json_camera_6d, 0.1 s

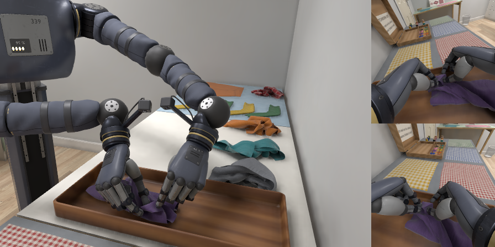R -91 170 562, 53 84 12, -35 34 -87, 7, tips 15 31 124, 16 61 125, 6 44 74, -10 40 66, -22 39 59. L -50 160 566, -46 84 29, 10 -27 96, 0, tips 15 -40 126, 17 -52 126, 6 -45 63, -10 -43 56, -22 -42 51. Base. Camera 401, 4 -94 -34
{"right": {"position": [-0.091, 0.170, 0.562], "rotation": [0.772, -0.425, -0.472, -0.346, 0.343, -0.873], "gripper": 0.007, "thumb": [0.015, 0.031, 0.124], "index": [0.016, 0.061, 0.125], "middle": [0.006, 0.044, 0.074], "ring": [-0.010, 0.040, 0.066], "little": [-0.022, 0.039, 0.059]}, "left": {"position": [-0.050, 0.160, 0.566], "rotation": [-0.884, -0.465, -0.037, 0.102, -0.271, 0.957], "gripper": 0.000, "thumb": [0.015, -0.040, 0.126], "index": [0.017, -0.052, 0.126], "middle": [0.006, -0.045, 0.063], "ring": [-0.010, -0.043, 0.056], "little": [-0.022, -0.042, 0.051]}, "base": [0.000, 0.000, 0.000]}

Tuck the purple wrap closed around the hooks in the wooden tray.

{"right": {"position": [-0.090, 0.170, 0.564], "rotation": [0.772, -0.425, -0.473, -0.346, 0.343, -0.873], "gripper": 0.001, "thumb": [0.015, 0.035, 0.124], "index": [0.017, 0.056, 0.125], "middle": [0.006, 0.044, 0.073], "ring": [-0.010, 0.040, 0.067], "little": [-0.021, 0.039, 0.060]}, "left": {"position": [-0.050, 0.160, 0.566], "rotation": [-0.884, -0.466, -0.037, 0.102, -0.271, 0.957], "gripper": 0.000, "thumb": [0.017, -0.064, 0.117], "index": [0.021, -0.031, 0.117], "middle": [0.006, -0.045, 0.063], "ring": [-0.011, -0.043, 0.055], "little": [-0.022, -0.042, 0.051]}, "base": [0.000, 0.000, 0.000]}
